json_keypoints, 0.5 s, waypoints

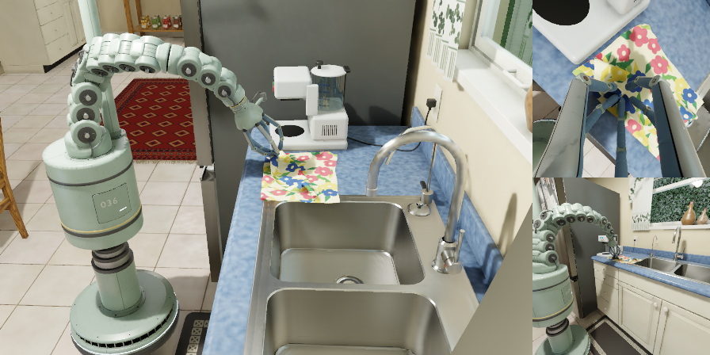R 481 443 995, 21 47 -86, 68 -70 -22, 24, tips 0 -22 191, 21 -7 192, 13 18 191, -5 7 192, -10 -3 191. Camera 1551 -506 1707, -66 56 -49, 66 75 -2
{"arm": {"points": [456.0, 386.6, 1098.1, 466.1, 458.3, 1000.0, 496.0, 427.9, 990.6], "thumb": [0.0, -22.4, 191.3], "index": [21.3, -6.9, 191.8], "middle": [13.2, 18.2, 191.4], "ring": [-5.4, 7.4, 191.5], "little": [-10.3, -3.3, 190.6]}}

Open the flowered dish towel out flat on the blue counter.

{"arm": {"points": [549.2, 465.2, 1110.1, 568.0, 540.6, 1017.5, 582.9, 518.5, 1007.0], "thumb": [0.0, -22.0, 191.7], "index": [21.5, -7.1, 191.9], "middle": [13.5, 18.2, 191.3], "ring": [0.9, -2.0, 186.4], "little": [1.7, 1.0, 186.3]}}
